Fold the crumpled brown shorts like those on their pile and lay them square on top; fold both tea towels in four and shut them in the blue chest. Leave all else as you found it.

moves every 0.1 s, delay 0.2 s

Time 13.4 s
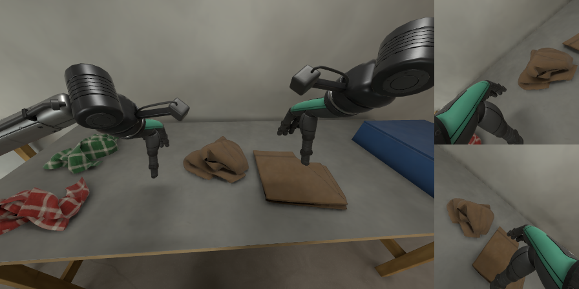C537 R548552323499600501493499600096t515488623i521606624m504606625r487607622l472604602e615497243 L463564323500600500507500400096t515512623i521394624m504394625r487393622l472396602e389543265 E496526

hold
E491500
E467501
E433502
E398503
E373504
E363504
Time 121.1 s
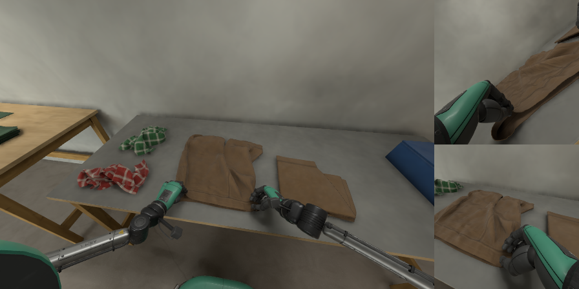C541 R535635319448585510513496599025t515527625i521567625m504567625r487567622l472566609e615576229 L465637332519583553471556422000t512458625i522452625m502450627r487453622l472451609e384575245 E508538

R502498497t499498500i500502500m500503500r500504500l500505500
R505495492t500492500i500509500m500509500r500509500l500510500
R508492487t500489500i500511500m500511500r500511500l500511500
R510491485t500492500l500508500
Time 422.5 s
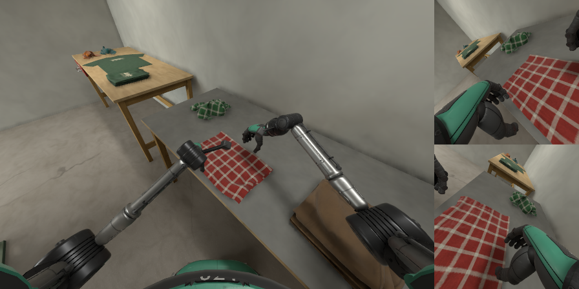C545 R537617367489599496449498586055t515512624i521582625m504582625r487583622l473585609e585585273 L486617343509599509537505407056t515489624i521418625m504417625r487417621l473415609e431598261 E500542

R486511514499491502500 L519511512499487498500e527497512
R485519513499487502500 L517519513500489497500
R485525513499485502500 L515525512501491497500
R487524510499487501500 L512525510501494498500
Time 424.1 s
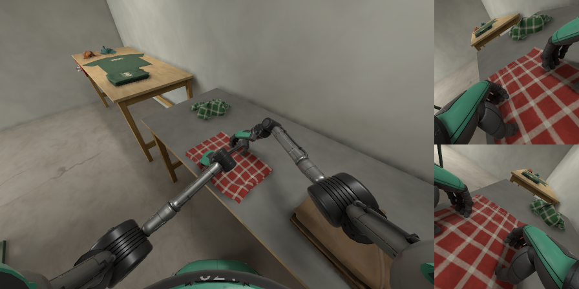C545 R526637377485598490427496569055t515512624i521582625m504582625r487583622l473585609e568579285 L499637352512599513562503422056t515489624i521418625m504417625r487417621l473415609e448598264 E500542

R500505500 L500505499
R500503500
R500502500t500499501
Lm500501501
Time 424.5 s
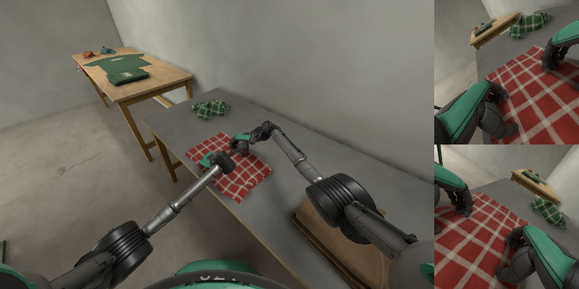C545 R526639377485598491428496569056t515512624i521582625m504582625r487583622l473585609e567579286 L499639352512598513562503422056t515489624i521418625m504417625r487417621l473415609e448598264 E500542

Rt500499501
hold
Rt499500500 Lm499501500
Rt499502500i500498500m500498500r500498500l500498500 Lt500498500i500502500m499503500r500502500l500502500
R500504500t500509499i500495500r500494500l500494500 Lt500492500i500504500r500506500l500506500
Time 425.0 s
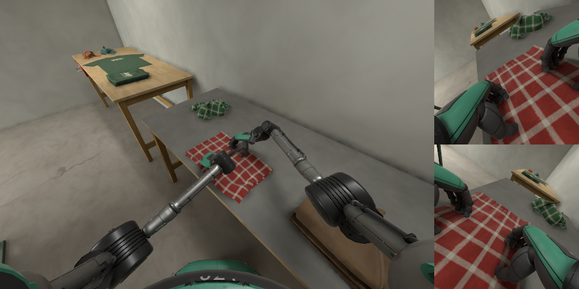C545 R526639377485598490427496569056t515512625i521582625m504582625r487583622l473585609e567579286 L499639352512598513562503422056t515488624i521418625m504417625r487417621l473415609e448598264 E500542

Rt501519498i500490500m500495500 Lt501484498i500508499m500504499
Rt501526495i500487499m500493499r500495500l500495500 Lt501478497i500510499m500506499r500505500l500505500
R500503500t500517497i500491499r500495500l500495500 Lt501486498r500505500l500505500
Rt500505499i500495499m500493500r500492500l500493500 Lt500496500m500506500r500506500l500506500
Rt499496501i500498500r500492500l500493500 Lt500503501m500505500r500507500l500506500
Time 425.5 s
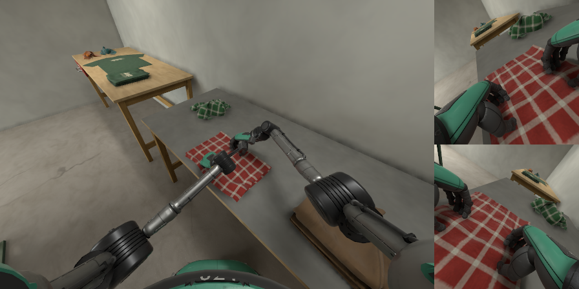C545 R526639377485598491427496569027t516531622i521571625m504577624r487577622l473578609e567579286 L499639352512598513562503422032t516472622i521427625m504421624r488423621l473422609e448598264 E500542

Rt499495502i500500501r500493500l500494500 L500503499t499504501r500506500l500505500
Rt499495502 Lt499503501m500503501r500505500
Rt500494502i500503501m500501501r500501500l500501501 Lt499505501i500498501m500500501r500500501l500500501
Rt500490502i500506501m500504501r500507500l500507501 Lt499509501i500495501m500497501r500495500l500494501
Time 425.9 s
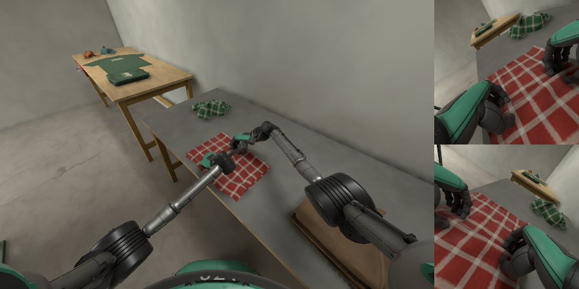C545 R526639377485598491427495569025t515530623i521568625m504571624r487568622l472570609e567579286 L499639352511598513562503422029t516472623i521430624m504427624r488430621l473429609e448598264 E500542

Rt500488501i500509500m500507501r500510500l500510500 Lt500511501i500493501m500495501r500491500l500491500
Rt499488501r500509500l500509499 Lt500510501m500495501r500491500l500492499
Rt499489500m500506500 Lt500509501i500497500m500495501r500493500
Rt499491500m500504500l500502500 Lt500508500m500495500
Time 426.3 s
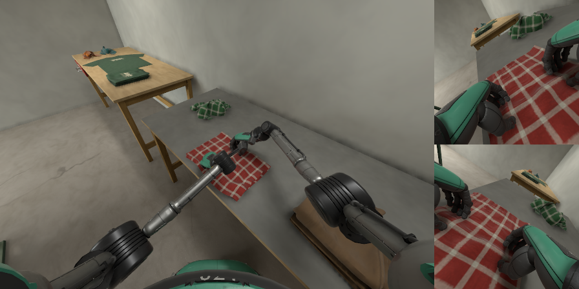C545 R526639377485598491428495569039t516522624i521576625m504575625r487576622l472577610e567579286 L499639352512598513562503422039t515479624i521424626m504425625r488425621l473422610e448598265 E500542

Rt499492500m500503500 Lt499508500r500499500
Lr500501500
hold
Rt499500500i500498500m500499500r500498500l500498500 Lt499501501i500502500m500501501r500503500l500502500
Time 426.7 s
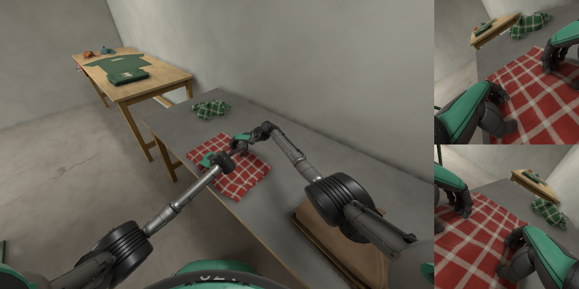C545 R526639377485598491428495569049t516515624i521578625m504579625r487579622l472581609e567579286 L499639352512598513562503422048t515485624i521422626m504421625r488421621l472419609e448598264 E500542

Rt500506500i500497500r500495500l500495500 Lt500495500i500503499r500506500l500506500
Rt501519497i500491499m500496499r500495500 Lt501483498i500509499m500503500
Rt502530493i500486498m500492499r500496500l500496500 Lt502473494i500513498m500507499r500505500
Rt502533490i500483496m500490498r500496500l500497500 Lt502472492i500514497m500509498r500504500l500503500
Rt501519494i500488497m500491499r500494500l500494500 Lt501484495i500510498m500509499r500506500l500505500
